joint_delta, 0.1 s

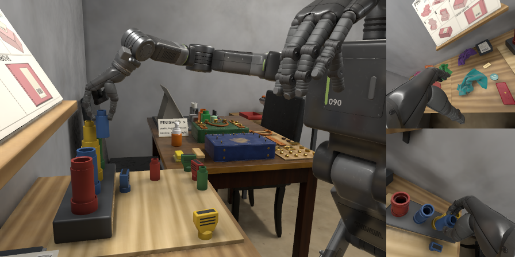R joints 99 57 -92 82 63 -75 58, 588 -417 278, -1 0 -100, 87 -50 -1, 28, tips 16 25 124, 24 67 125, 6 68 126, -10 42 56, -22 42 51. L joints 99 41 -64 110 71 -102 61, 468 160 405, 0 0 -100, -100 0 0, 96, tips 15 12 123, 21 -106 124, 4 -106 125, -13 -107 122, -28 -104 102. Torso joints 335. Base. Camera 821 406 434, -54 -81 -22, -84 55 2

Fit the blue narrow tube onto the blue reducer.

R496414497400502514491485t502529490i498487496m500484494r500501499l501499501 L502500501500502498500500 T499 B500500500
